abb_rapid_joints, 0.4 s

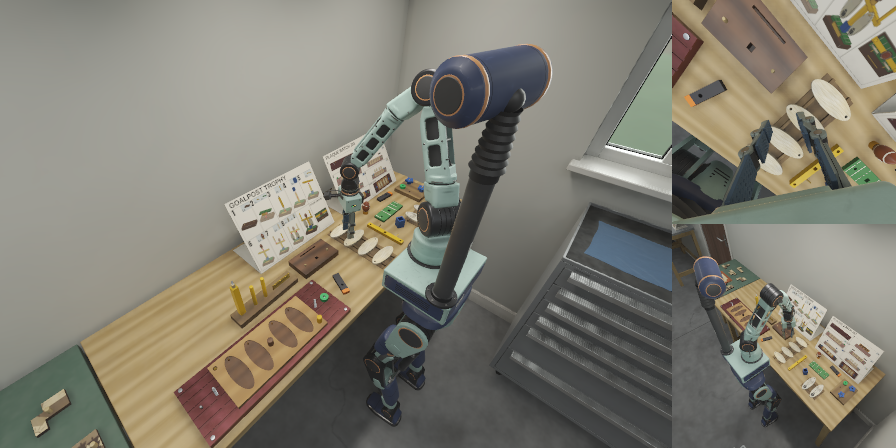R joints 38 22 45 134 -29 33 -29, 365 19 115, 0 0 -100, 86 -50 0, 45. Torso joints 434. Base. Camera -225 744 942, 51 -56 -65, -74 -67 0
MoveAbsJ [37.6,22.4,45.1,134.4,-29.4,32.7,-29.2], vmax, fine, tool0;
g_MoveTo 45.1;
Set_torso [434.3];
Set_base [0.0,0.0,0.0];

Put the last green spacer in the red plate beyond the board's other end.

MoveAbsJ [53.5,26.2,43.8,128.3,-31.8,36.1,-46.0], vmax, fine, tool0;
Set_base [0.0,-0.1,0.0];
